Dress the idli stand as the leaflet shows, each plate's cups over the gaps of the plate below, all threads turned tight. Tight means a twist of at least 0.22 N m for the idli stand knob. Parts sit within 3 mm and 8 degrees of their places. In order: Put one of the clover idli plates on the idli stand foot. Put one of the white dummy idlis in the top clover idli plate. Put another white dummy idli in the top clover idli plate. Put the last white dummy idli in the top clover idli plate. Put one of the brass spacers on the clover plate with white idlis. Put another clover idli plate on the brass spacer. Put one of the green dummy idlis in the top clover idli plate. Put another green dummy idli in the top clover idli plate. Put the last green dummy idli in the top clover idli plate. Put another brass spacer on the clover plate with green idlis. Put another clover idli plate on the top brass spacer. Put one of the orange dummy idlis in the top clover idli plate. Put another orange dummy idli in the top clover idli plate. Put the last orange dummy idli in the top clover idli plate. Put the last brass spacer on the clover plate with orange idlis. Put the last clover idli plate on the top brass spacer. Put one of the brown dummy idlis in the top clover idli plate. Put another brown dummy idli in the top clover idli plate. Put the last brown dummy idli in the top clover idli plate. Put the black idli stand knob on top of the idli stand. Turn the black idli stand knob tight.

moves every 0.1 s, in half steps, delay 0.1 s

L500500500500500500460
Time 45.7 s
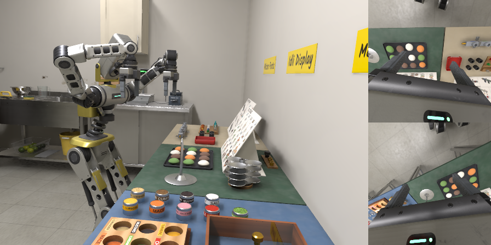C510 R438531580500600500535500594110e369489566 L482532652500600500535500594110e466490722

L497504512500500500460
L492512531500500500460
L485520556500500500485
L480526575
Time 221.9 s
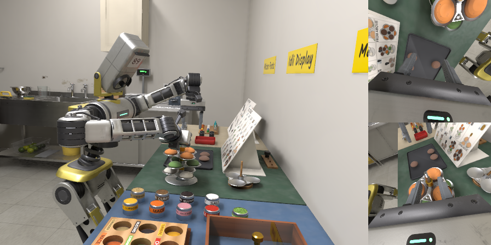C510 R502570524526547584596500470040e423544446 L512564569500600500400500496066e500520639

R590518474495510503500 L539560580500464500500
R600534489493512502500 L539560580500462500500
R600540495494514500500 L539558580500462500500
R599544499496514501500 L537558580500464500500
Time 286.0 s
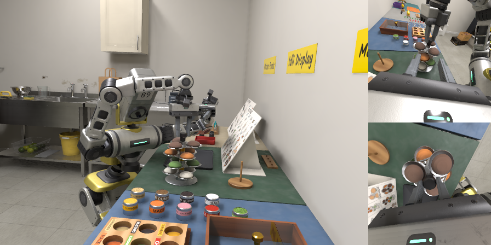C510 R501564530500600500402500478033e430521524 L518552571463527411408500538044e535580678

R501502498500608500500e501502496
R501502498500608500500
R501502498500606500500
R501502498500606500500
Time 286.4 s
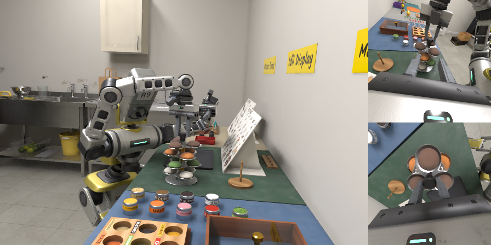C510 R501564530500600500423500564033e430520527 L518552571463527411408500538044e535580678

R501502498500604500500
R500502500500570500500
R500502500500528500500
hold
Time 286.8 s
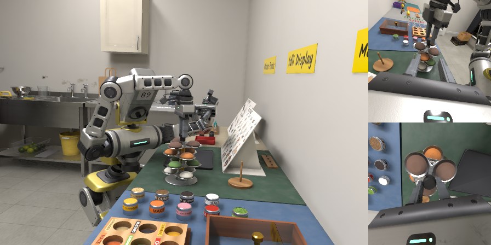C510 R501564530500600500471500596033e430519531 L518552572463527411408500538044e535580678

hold
R500502500500500500513
hold
hold
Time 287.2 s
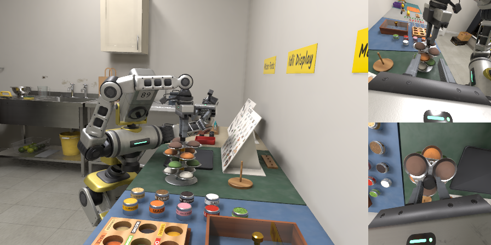C510 R501564530500600500475500597040e430519531 L518552571463527411408500538044e535580678

R500500500500498500500
R500500500500482500500
R500500500500442500500
R500500500500408500500
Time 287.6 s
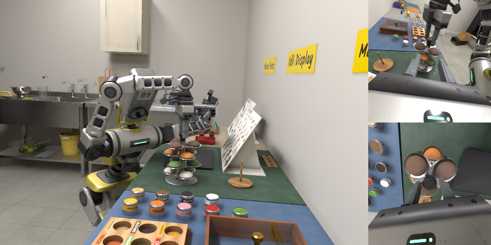C510 R502564530500600500470500595046e430519531 L518552571463527411408500538044e535580678

R500500500500394500500
R500500500500394500500
R500500500500394500500
R500500500500394500500
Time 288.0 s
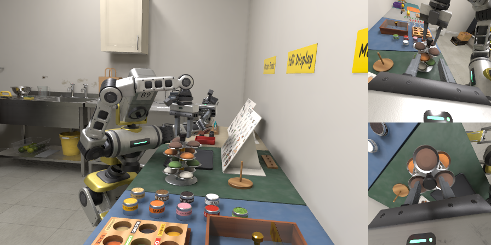C510 R502564530500600500409500541046e431523521 L518552571463527411408500538044e535580678

R500500500500394500500
R500500500500394500500e507514479
R501500498500394500500
R500500500500394500500
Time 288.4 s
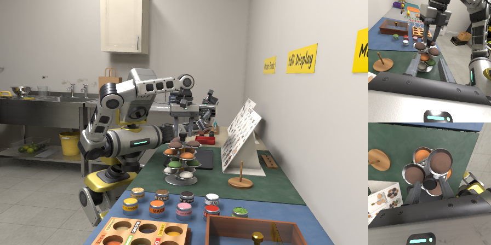C510 R501564530500600500407500462046e433526516 L518552571463527411408500538044e535580678

R500500500500394500500
R500500500500392500500
R500500500500394500500
R500500500500394500500e508516486
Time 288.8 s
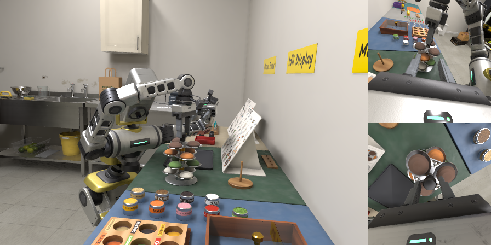C510 R502564530500600500454500411046e435530512 L518552571463527411408500538044e535580678

R500500500500394500500
R500500500500394500500e509514490
R500500500500394500500e503506497
R500500500500392500500e501502498
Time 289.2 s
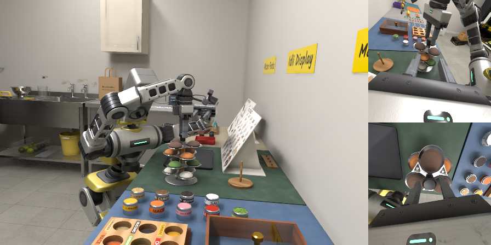C510 R502564530500600500532500405046e437534509 L518552571463527411408500538044e535580678

R500500500500392500500e500500500
R500500500500394500500e499498502
R500500500500394500500e500500500
R500500500500394500500e500500500
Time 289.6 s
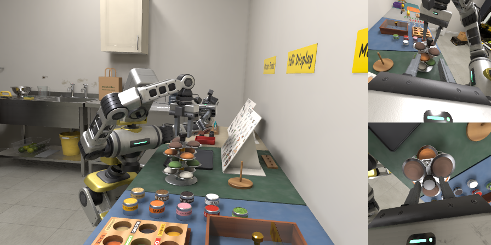C510 R501564530500600500591500458046e437534509 L518552571463527411408500538044e535580678

R500500500500394500500e501502498
R500500500500394500500e499498502
R500500500500392500500
R500498500500410500500e502502499
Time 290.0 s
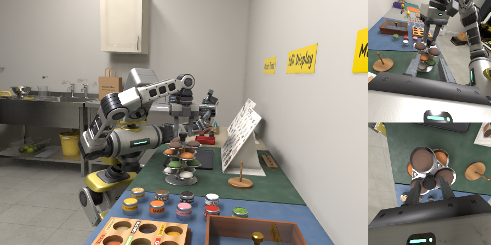C510 R502564530500600500593500536046e437534509 L518552571463527411408500538044e535580678

R500500500500452500500
R499500502500486500500
hold
hold
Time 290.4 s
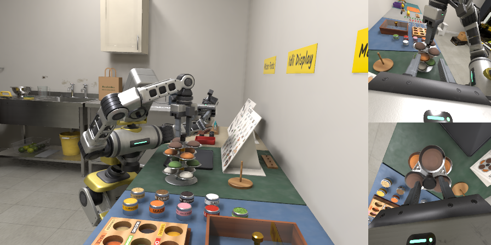C510 R501564530500600500570500571046e437534508 L518552571463527411408500538044e535580678

R500500500500500500460
R500500500500500500460
R500500500500500500490
R500500500500500500490
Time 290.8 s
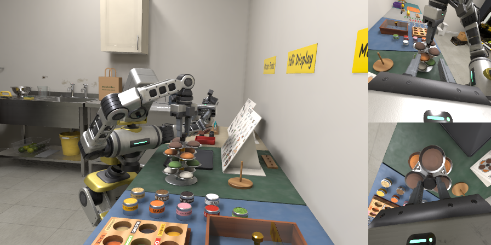C510 R501564530500600500570500571033e437534508 L518552571463527411408500538044e535580678

R500500500500516500490
R500500500500558500500
R500500500500592500500e490480516
R500500500500604500500
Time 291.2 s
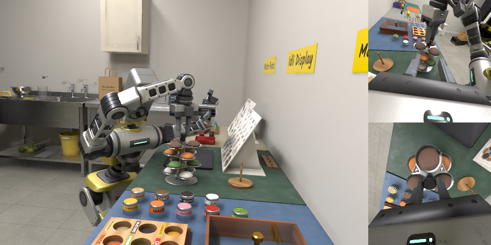C510 R501564530500600500588500548033e437533509 L518552571463527411408500538044e535580678

R500500500500606500500
R500500500500608500500e491480520
R500500500500608500500
R502500501500606500500
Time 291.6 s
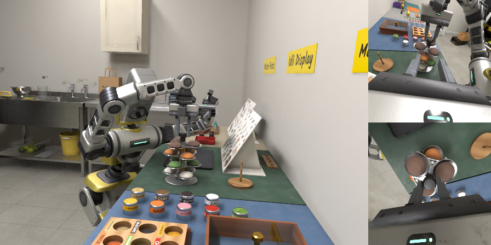C510 R501564530500600500592500460033e433528514 L518552571463527411408500538044e535580678

R502500501500606500500e491480527
R502502501500606500500
R502502501500606500500
R502502501500608500500e494482530
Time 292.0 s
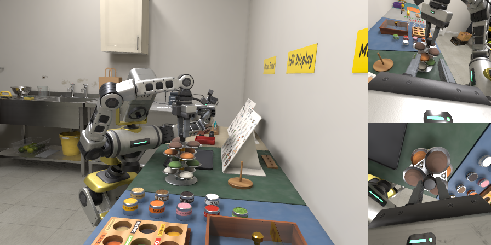C510 R501564530500600500536500407033e431524519 L518552571463527411408500538044e535580678

R502502501500608500500
R502502501500606500500e497490520
R502502501500606500500
R502502501500606500500e500498506
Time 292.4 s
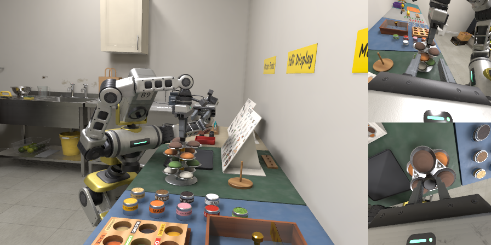C510 R501564530500600500457500410033e430521525 L518552571463528411408500538044e535580678

R502502499500606500500e502502494
R502502499500606500500e502502494
R502502499500608500500e501500498
R502502499500608500500e500502500
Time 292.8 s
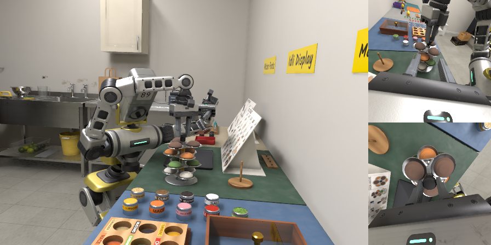C510 R501564530500600500409500459033e431521524 L518552572463527411408500538044e535580678

R501502498500606500500e501502498
R501502498500606500500e501502496
R501502498500606500500e501500498
R501502498500608500500e500500500
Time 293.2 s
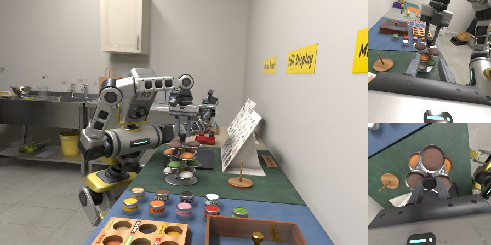C510 R501564530500600500407500537033e431521524 L518552572463527411408500538044e535580678

R500502500500608500500
R500502500500606500500
R500502500500590500500
R500502500500550500500
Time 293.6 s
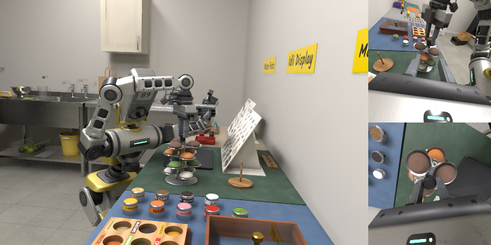C510 R501564530500600500461500592033e430520527 L518552571463527411408500538044e535580678

hold
hold
R500502500500498500513
hold
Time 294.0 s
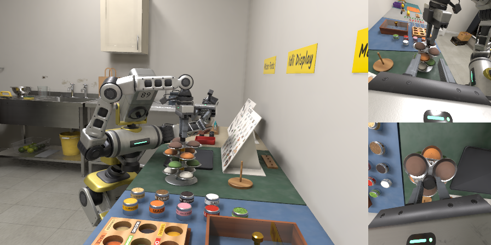C510 R501564530500600500475500597033e430519529 L518552571463527411408500538044e535580678

hold
hold
R500500500500496500500
R500500500500464500500
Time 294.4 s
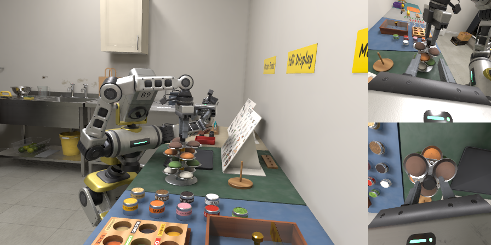C510 R501564530500600500474500596046e430519529 L518552571463527411408500538044e535580678

R500500500500422500500
R501500498500398500500
R500500500500394500500
R500500500500394500500
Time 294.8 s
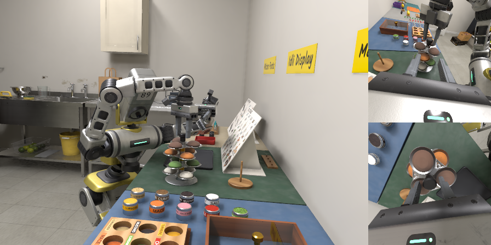C510 R502564530500600500425500566046e431521524 L518552571463527411408500538044e535580678

R500500500500394500500e505516474
R500500500500394500500
R500500500500394500500
R500500500500394500500
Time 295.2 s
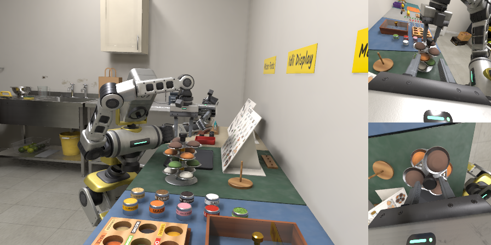C510 R501564530500600500400500491046e432525518 L518552571463527411408500538044e535580678

R500500500500394500500
R500500500500394500500e509516482
R500500500500394500500
R500500500500394500500
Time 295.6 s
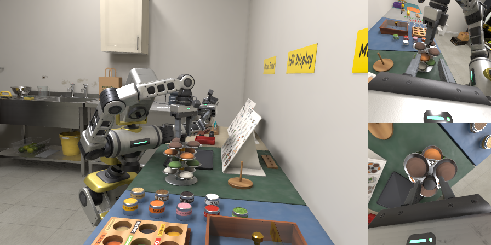C510 R501564530500600500445500416046e435530511 L518552571463527411408500538044e535580678

R500502500500392500500
R500500500500392500500
R500500500500394500500e505506497
R500500500500394500500
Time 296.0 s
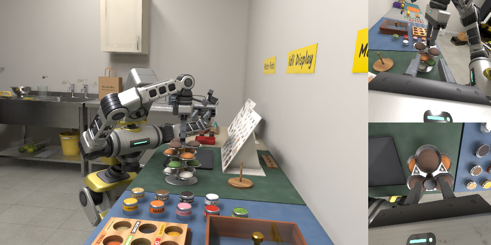C510 R502564530500600500523500403046e437534509 L518552571463528411408500538044e535580678

R500500500500394500500e499498502
R501500498500394500500e499498502
R499498502500394500500e499496504
R500500500500394500500
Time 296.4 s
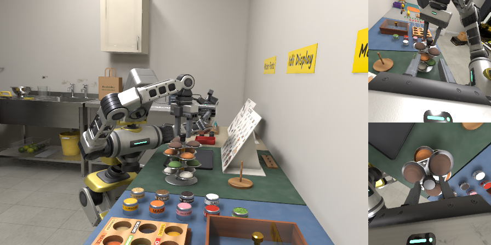C510 R501564530500600500586500449046e437534509 L518552571463527411408500538044e535580678

R500500500500394500500e500500500
R500500500500392500500e497496503
R499498502500392500500e499496502
R500500500500394500500e502502499
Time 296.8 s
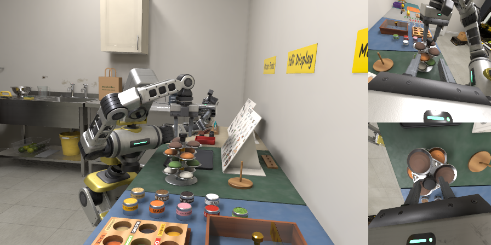C510 R501564530500600500599500517046e437534509 L518552571463527411408500538044e535580678

R500502500500396500500e500502500
R500500500500430500500
R500498500500472500500
hold
